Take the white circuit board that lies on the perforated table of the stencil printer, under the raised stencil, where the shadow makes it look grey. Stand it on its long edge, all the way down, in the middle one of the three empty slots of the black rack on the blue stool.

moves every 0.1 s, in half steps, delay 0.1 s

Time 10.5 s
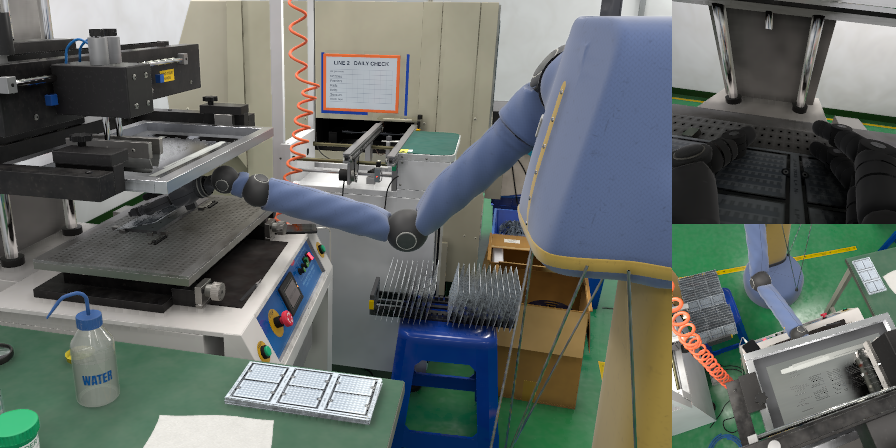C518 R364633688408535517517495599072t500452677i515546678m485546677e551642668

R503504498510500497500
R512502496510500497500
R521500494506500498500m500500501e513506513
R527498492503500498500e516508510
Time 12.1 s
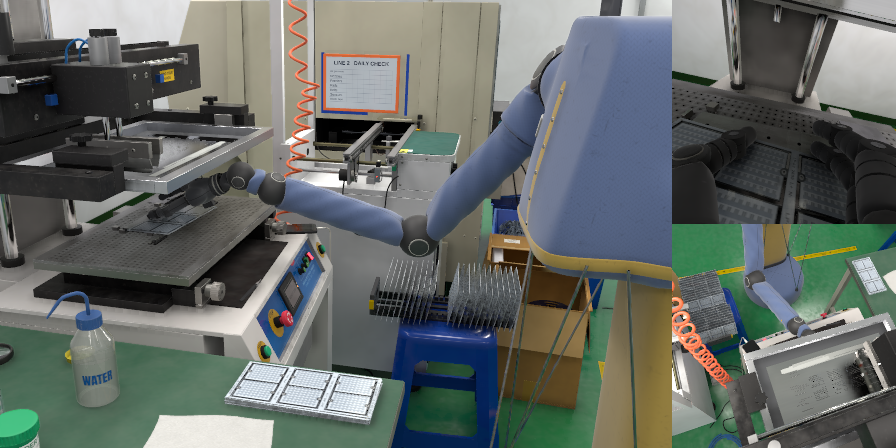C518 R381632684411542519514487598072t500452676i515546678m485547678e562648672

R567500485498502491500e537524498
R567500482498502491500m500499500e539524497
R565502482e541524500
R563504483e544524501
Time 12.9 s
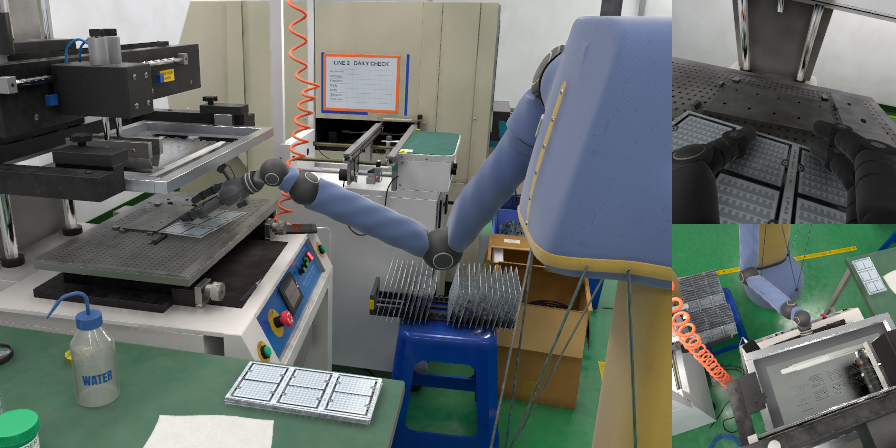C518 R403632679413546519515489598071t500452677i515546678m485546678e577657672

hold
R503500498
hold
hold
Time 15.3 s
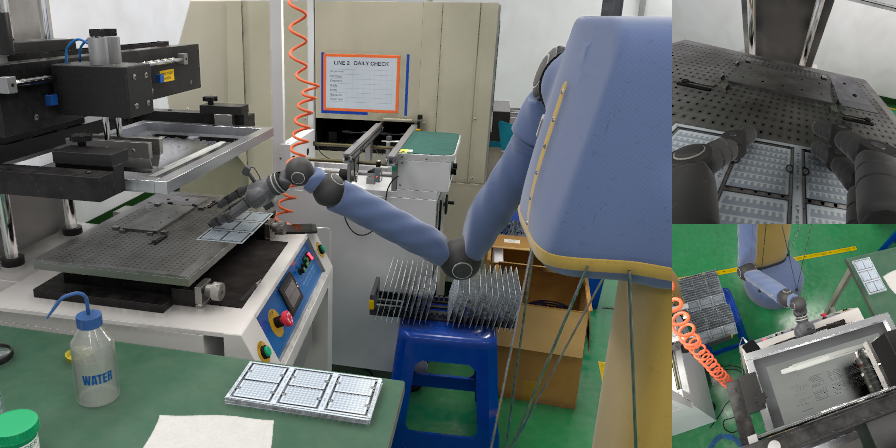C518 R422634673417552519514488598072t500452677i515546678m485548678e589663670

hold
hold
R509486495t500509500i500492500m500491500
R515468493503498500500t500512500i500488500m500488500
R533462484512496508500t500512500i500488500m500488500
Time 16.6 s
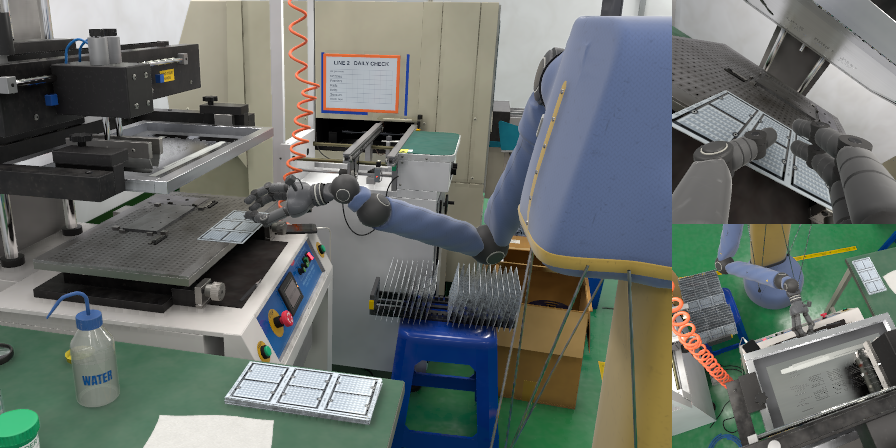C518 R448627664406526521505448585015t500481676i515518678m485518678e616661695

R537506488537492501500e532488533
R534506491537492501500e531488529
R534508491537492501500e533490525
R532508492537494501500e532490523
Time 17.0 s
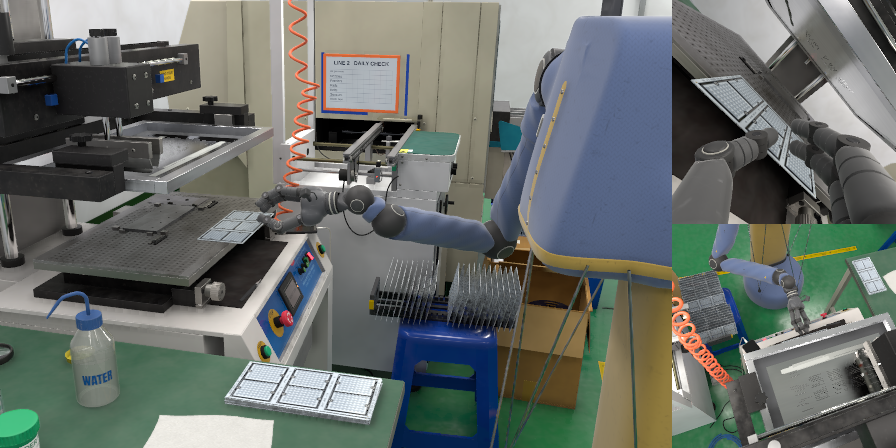C518 R455629662404519521500426567015t500481677i515518678m485518678e623659701

R529508492534494501500
R525506493526494500500
R518504493518496501500
R512500496513498500500
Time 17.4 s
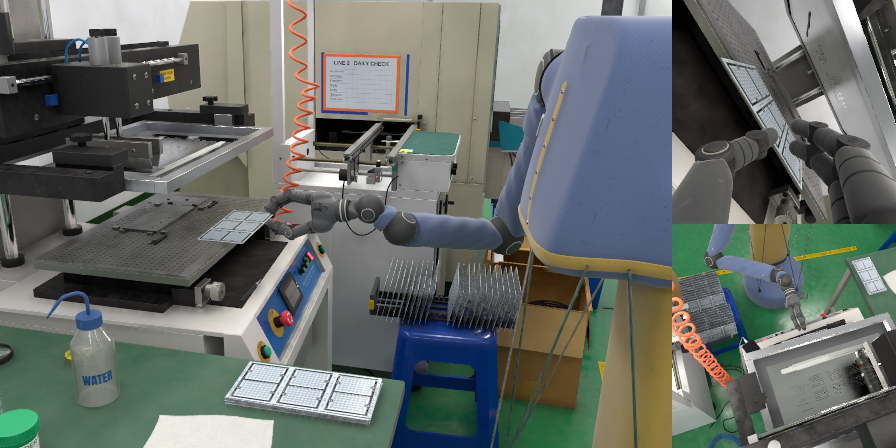C518 R460631661403515521498415552015t500481677i515518678m485518678e628657704

R505498496507500499500
R503496498
hold
hold
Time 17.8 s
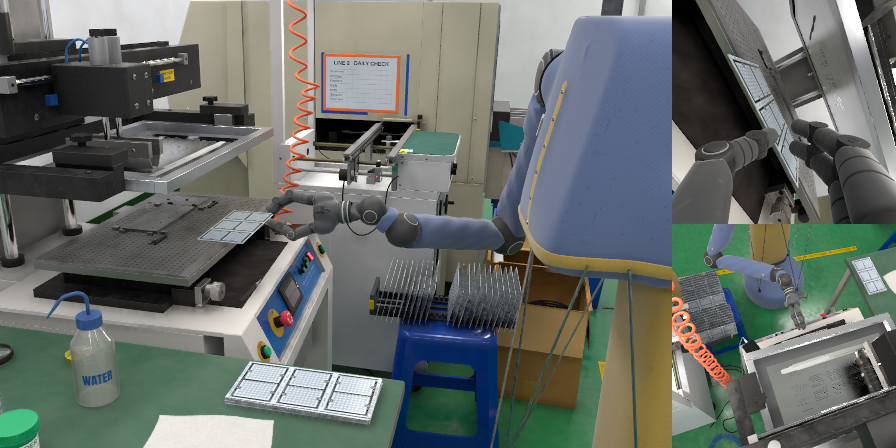C518 R461631661403514521498412548015t500481677i515518678m485518678e629657704

hold
R500504497508498501500
R499510496518498501500
R499514496526498500500
R499516496530498499500
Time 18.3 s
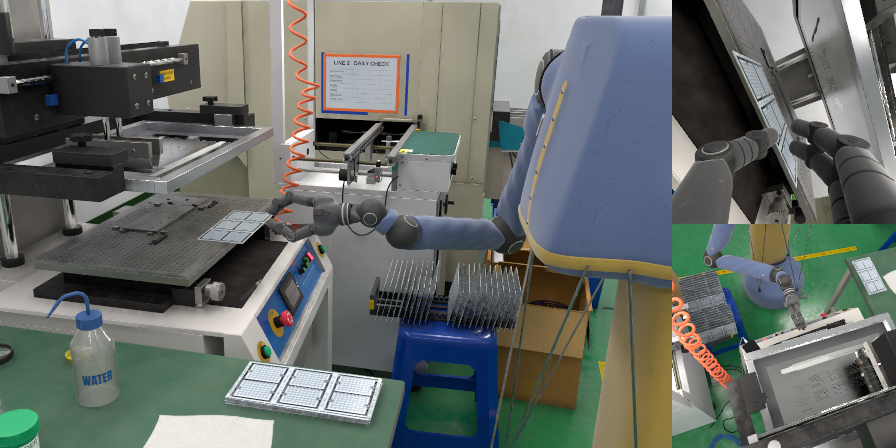C518 R461632660403512521498409541015t500481677i515518678m485518678e629657704

R498518497534498498500e497492512
R496518495534498498500
R493518495534498498500
R489516499532498498500
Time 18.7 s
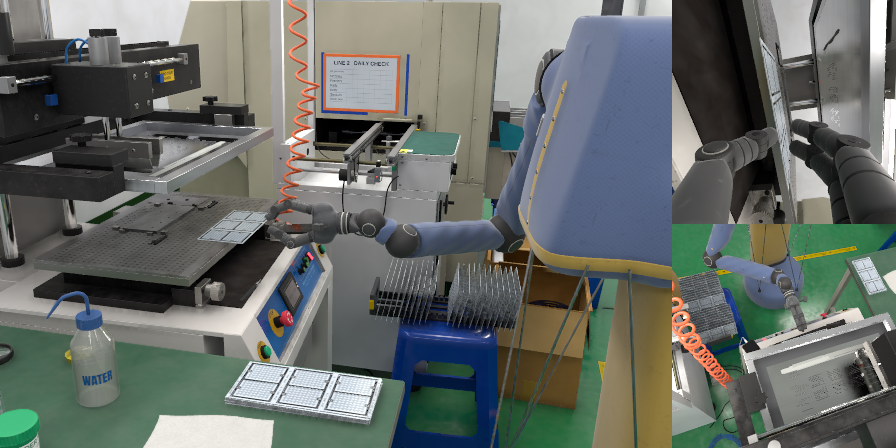C518 R460636660403508522496402520015t500481677i515518678m485518678e629656706

R471512502523498500500
R454506506513498500500
R455502508
R465496505
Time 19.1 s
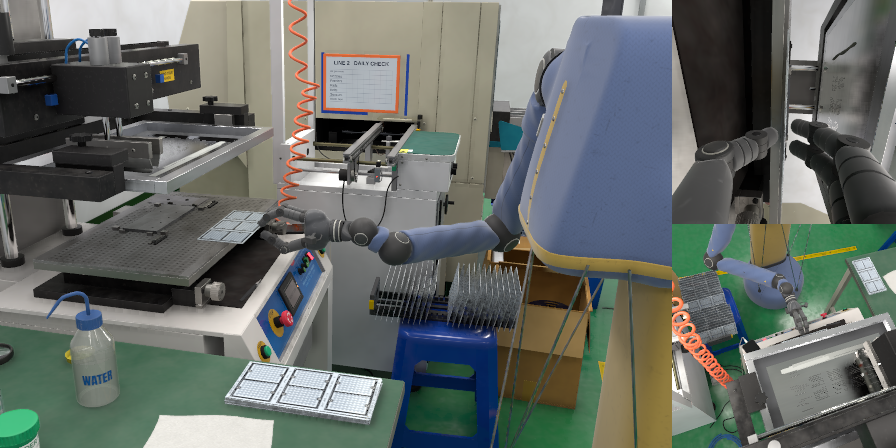C518 R452639661402505521496400502015t500481677i515518678m485518678e623656706

R483496501
Re492492512
hold
hold
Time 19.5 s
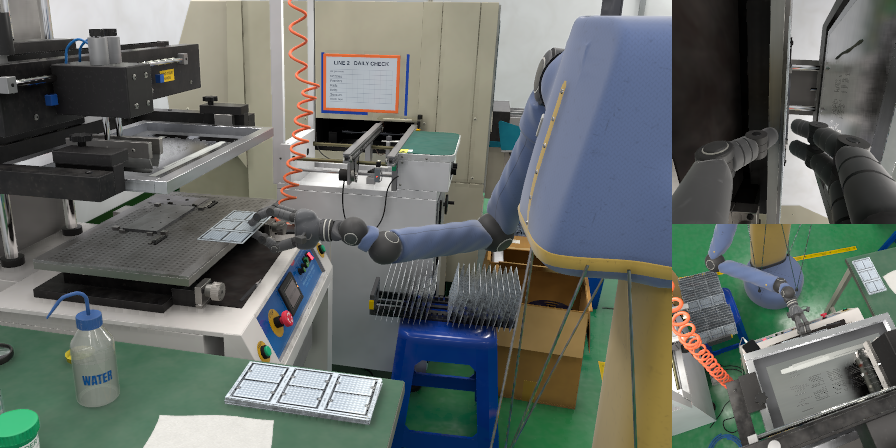C518 R448639662402505521495400502015t500481677i515518678m485518678e621655706

R502498499t500505500i500496500m500496500
Ri500495500m500495500
Rt500506500i500495500
Rt500506500i500494500m500495500
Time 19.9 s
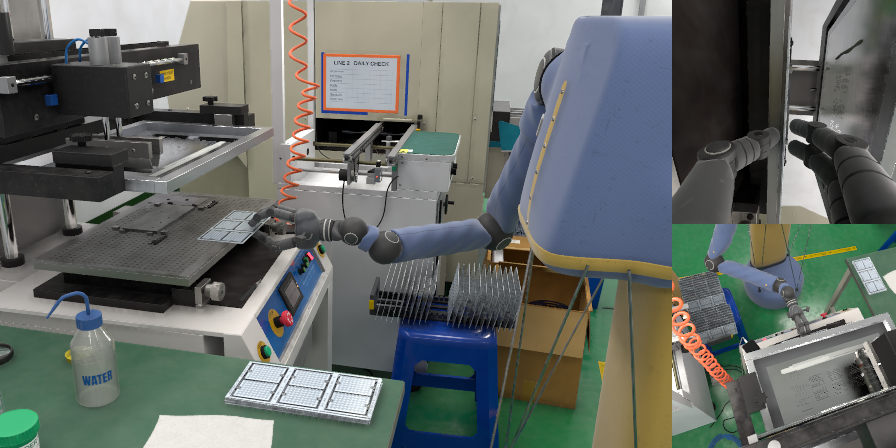C518 R448639662402505521495400502007t500485677i515515678m485515678e620655707

Rt500505500i500495500m500495500
Rt500505500i500494500m500495500
Rt500501500i500499500m500498500
Rt500509496i500493497m500494497
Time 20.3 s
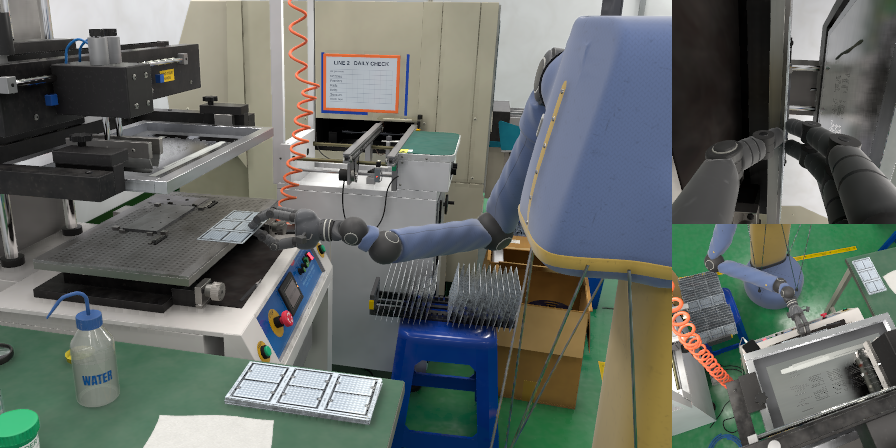C518 R448639662402505521495400502000t500489678i515510679m485511679e620655707

Rt500517491i500487493m500488494
Rt500522487i500483491m500484492
Rt500521488
Rt500521489m500484493
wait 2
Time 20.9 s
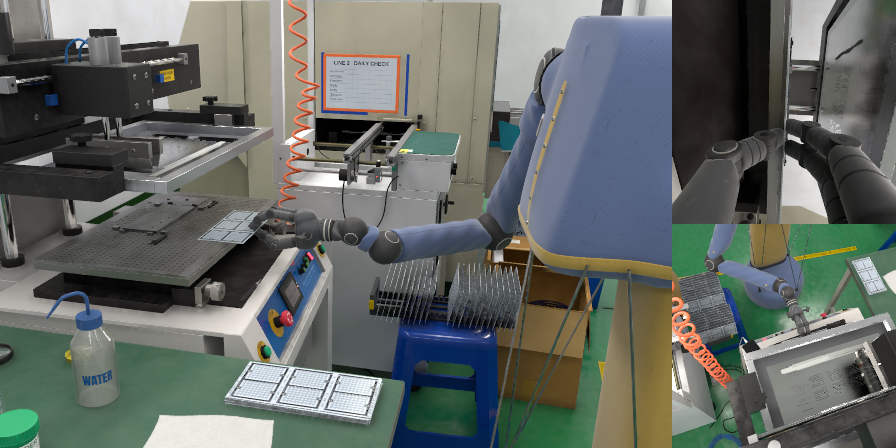C518 R448639662402505521495400502000t500491676i515509678m485509677e620655707

R505484496502500499500
R512468496
R521456494502500499500
R527450492
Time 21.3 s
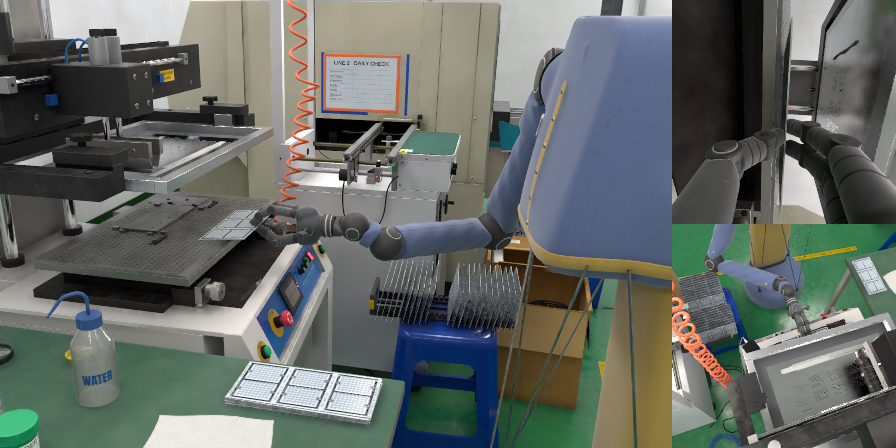C518 R451634662402506521494400501000t500491676i515509678m485509677e621654707

R532448489
R534452491
R522470493
R507488497
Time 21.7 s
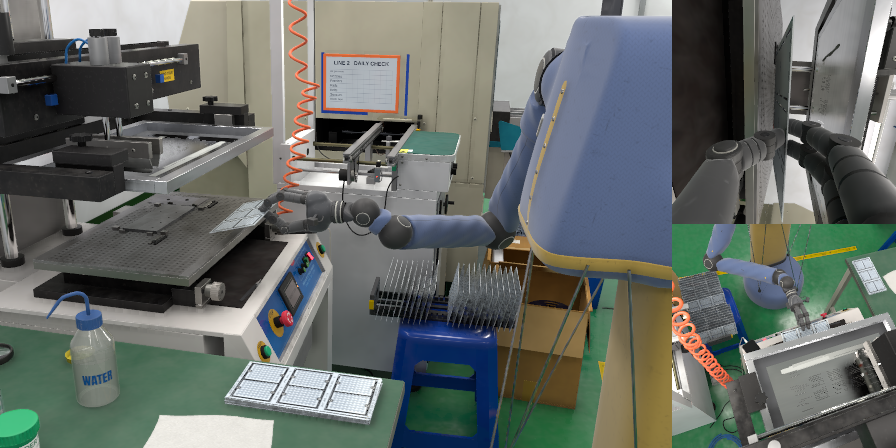C518 R456626660402506521494400501000t500491676i515509678m485510678e622654708

hold
hold
R526490513501498502500
R551486528502494503500e551458570
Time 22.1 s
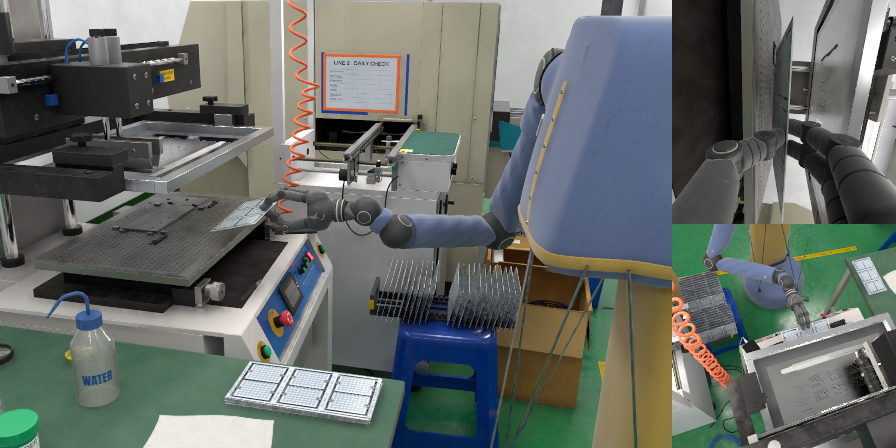C518 R458625661402506521494400501000t500491676i515509678m485510678e625653709

R571484541502492503500e572436596
R579484547501490502500
R582488547502490499500
R583492546502490496500
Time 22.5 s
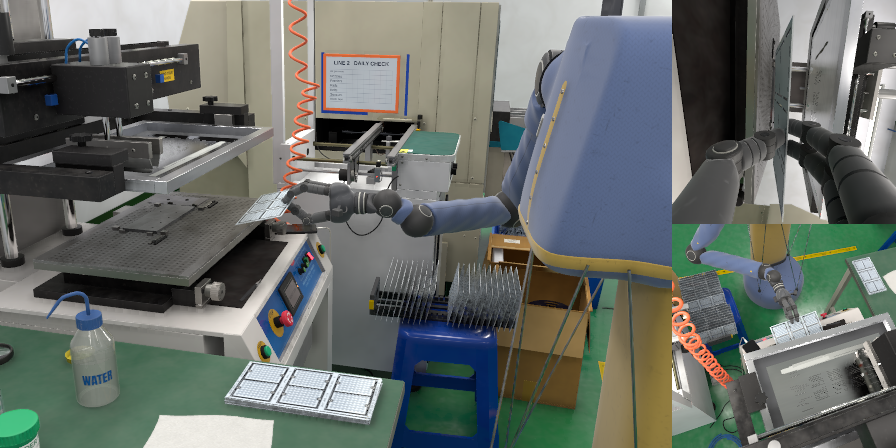C518 R475623671401505514494400499000t500491676i515509678m485510678e641637730

R579494544502490496500
R574498541501492494500e563370598
R570500539499492493500e551364590
R567502536498492491500e542360582
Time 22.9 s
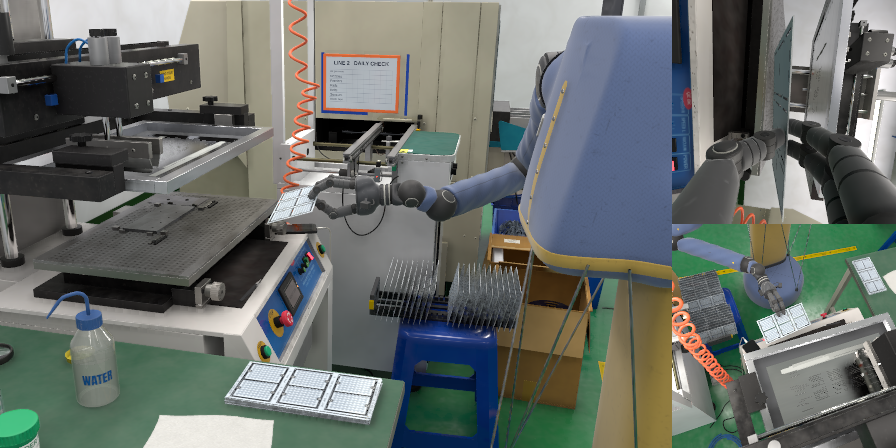C518 R491623680401510507490401499000t500491676i515509678m485510678e655611751

R565506533500492490500
R562506532500494490500
R558506531498496488500
R554508529498496488500
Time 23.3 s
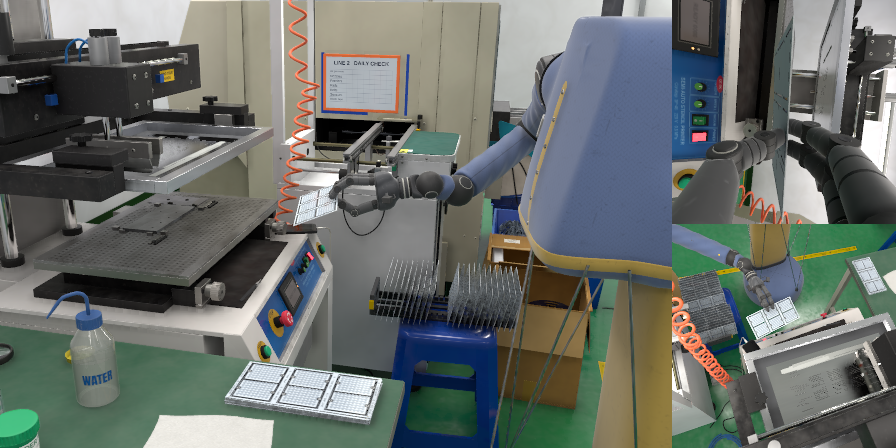C518 R505625688402519502481402499000t500491676i515509678m485510678e660581765

R551510528498496488500t500520490m500483492
R552512527500496487500
R551512526500496487500
R551514526499496486500
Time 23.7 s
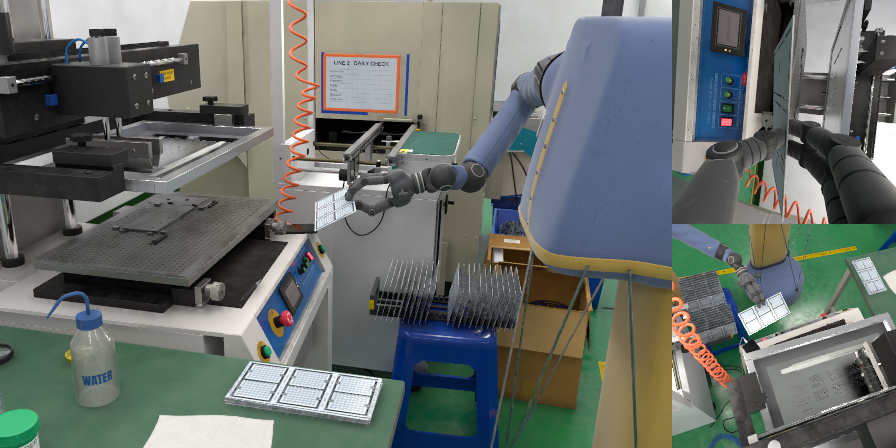C518 R516628693404528498472404499000t500491676i515509678m485510678e653549772

R554516529498496484500
R562522532498496481500e454364501
R571526538498496478500e481376492
R589534547499498473500e479368486
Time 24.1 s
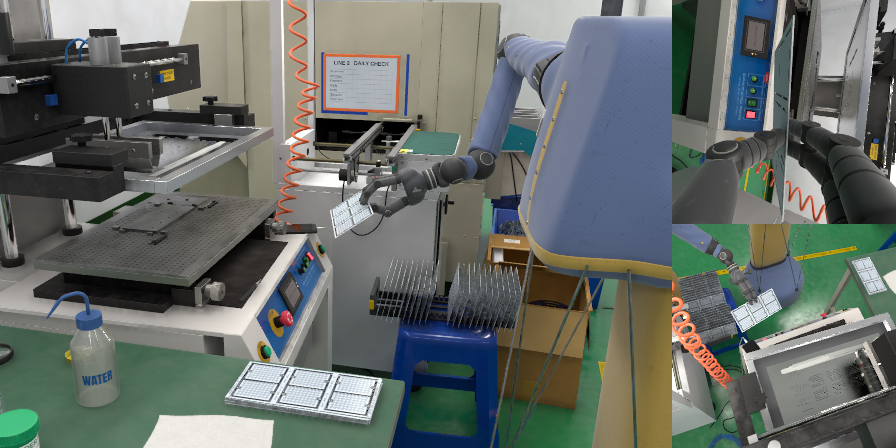C518 R528633700409540494460408500000t500491676i515509678m485510678e643522773

R595538552498498468500e463360479
R589542547497498467500
R585540545498500468500
R586542547498502468500
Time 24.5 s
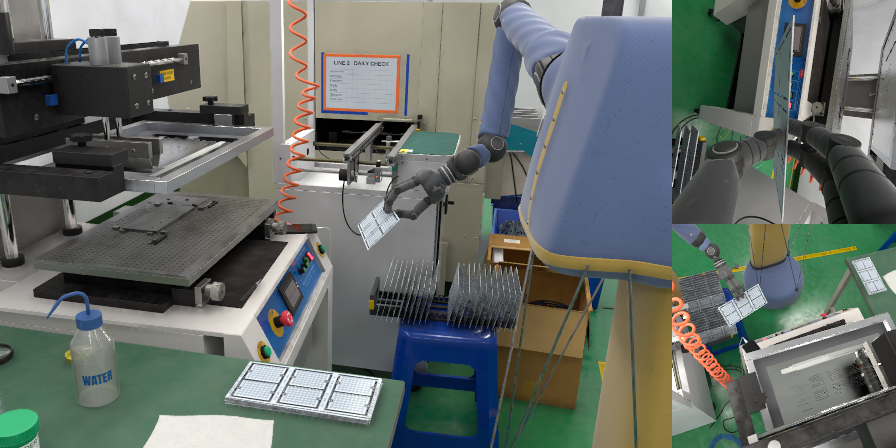C518 R545641709419557492442418501000t500491676i515509678m485510678e637501769

R586542547498502468500
R583542546501504469500e455444479
R585540545501506469500e454456481
R584540548501508469500e458464483
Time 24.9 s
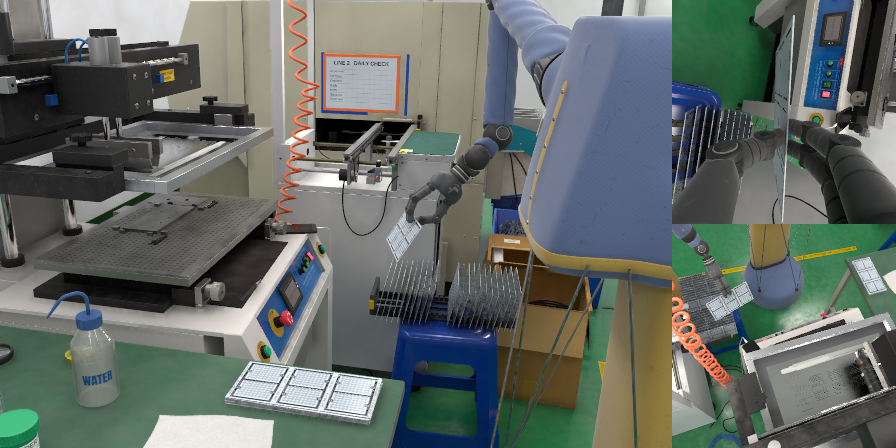C518 R564651720433574493426433503000t500491676i515509678m485510678e629486765

R586538549500508472500e466476486
R584536548503510475500e471486493
R586534549504512476500
R583530546505512478500
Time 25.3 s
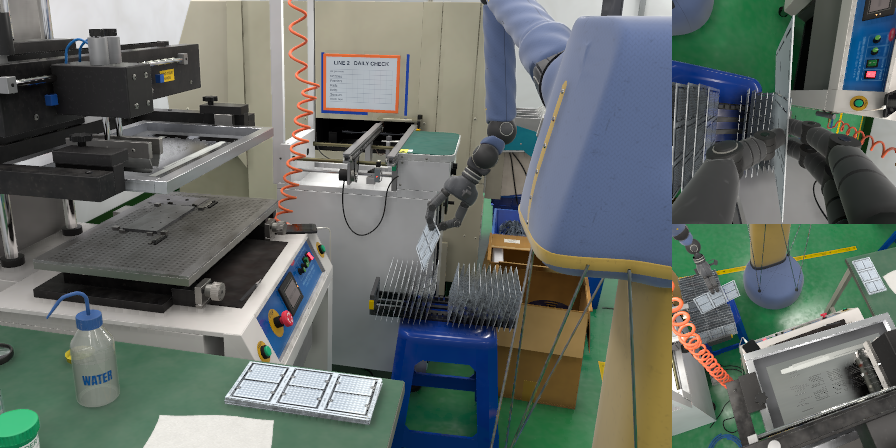C518 R582660731449586498414449509000t500491676i515509678m485510678e622481762

R577524546505514481500
R564516538506512485500
R548510528506510488500e487506500
R532506518504506492500m500482491
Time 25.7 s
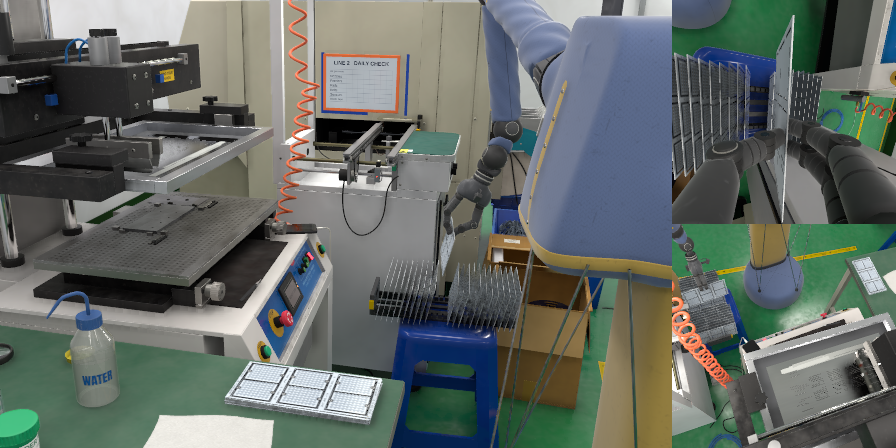C518 R598665741460591505410460515000t500491676i515509678m485510678e620480761

R516502507502504496500
R507498502
hold
hold
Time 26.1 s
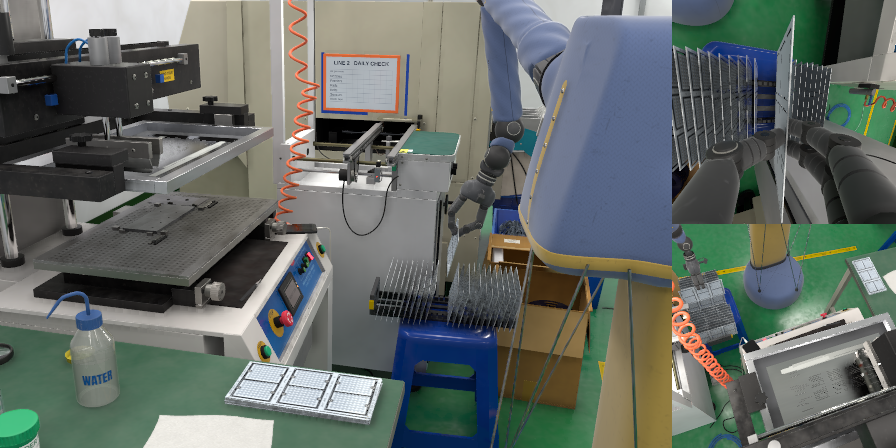C518 R601666743463592507409462517000t500491676i515509678m485510678e618480761

hold
R493518498501502494500
R488542497500502490500
R482560499500502487500e494550518
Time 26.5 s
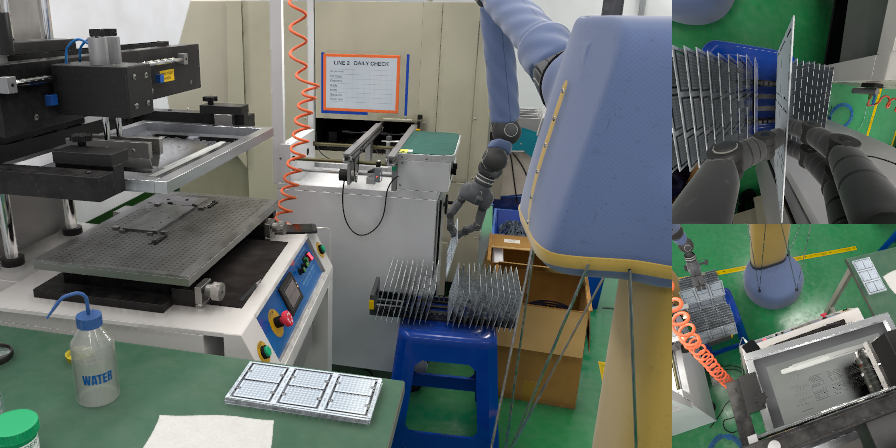C518 R600671743466594507408465518000t500491676i515509678m485510678e618484763

R478566502500502487500e496560521
R476570502500502490500e509572524
R476572502498502494500e527578527
R481572502e534582527
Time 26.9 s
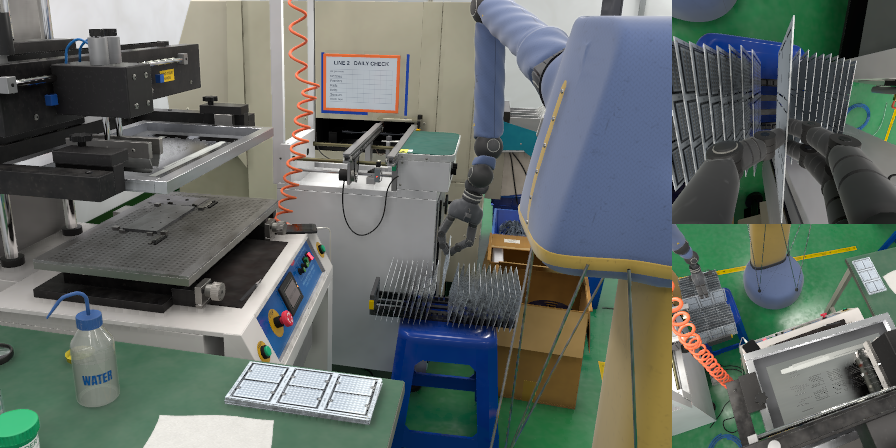C518 R595685743472596507406472519000t500491676i515509678m485510678e619494766

R488564502
R497550500502500499500
R500536497
R500522497
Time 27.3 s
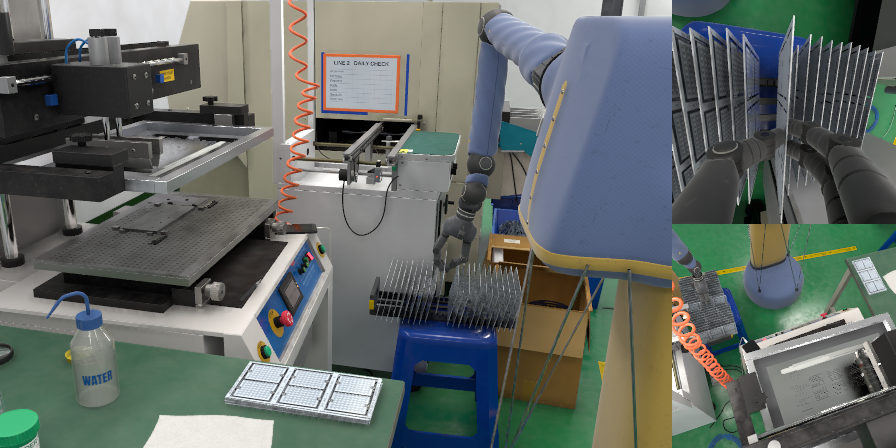C518 R593699744474596507406473519000t500491676i515509678m485510678e626509771

R500510497
hold
hold
hold
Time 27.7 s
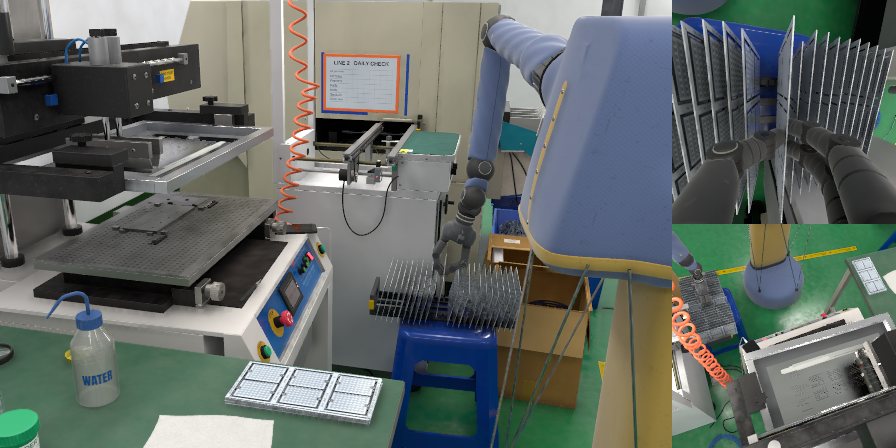C518 R593702744474596507406473519000t500491676i515509678m485510678e629514772

R504502499
R504506499500498500500
R503506498
R502504499
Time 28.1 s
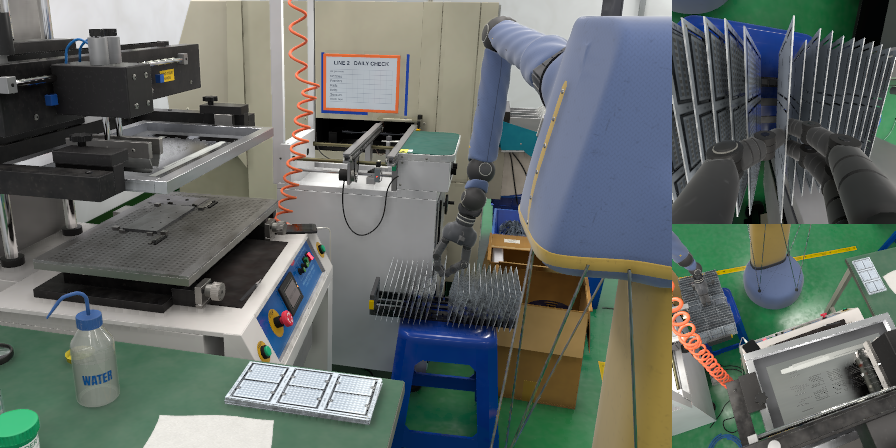C518 R593703744474596507406473519000t500491676i515509678m485510678e630515772

R502502499
hold
hold
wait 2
R502500499
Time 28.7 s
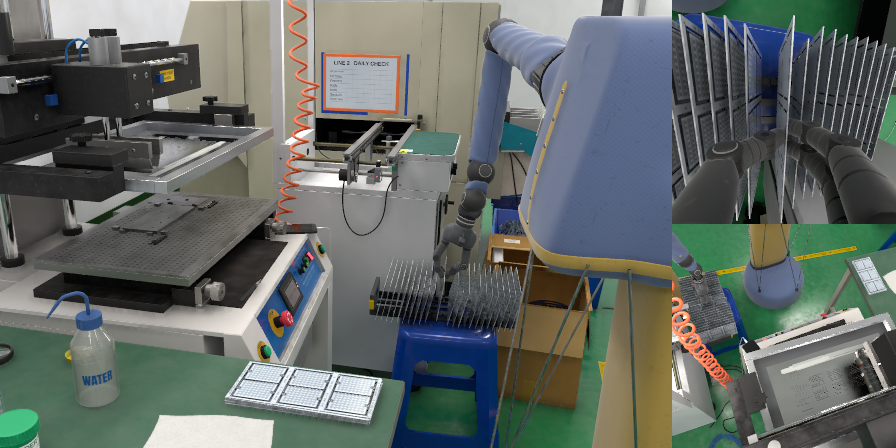C518 R593704744474596507406473519000t500491676i515509678m485510678e631516772

R502506499
R502510496
R500510497
R502510499
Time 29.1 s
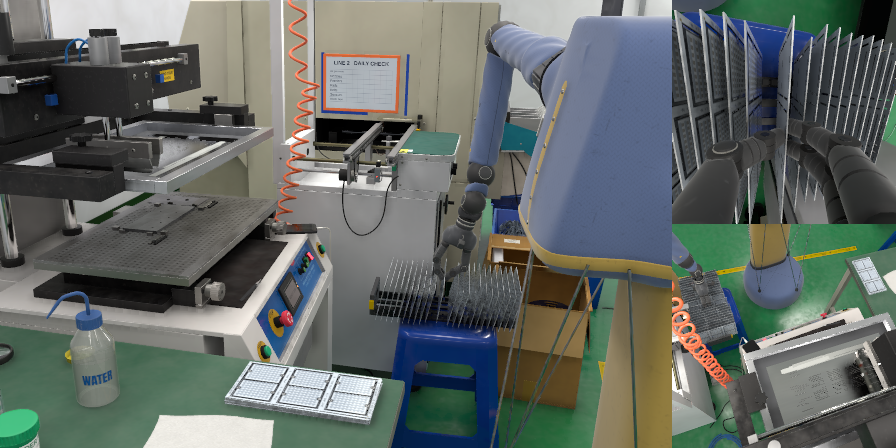C518 R593706744474596506406473519000t500491676i515509678m485510678e633518773

R500510500
R502508499
R502504499
Rt500519491m500482491
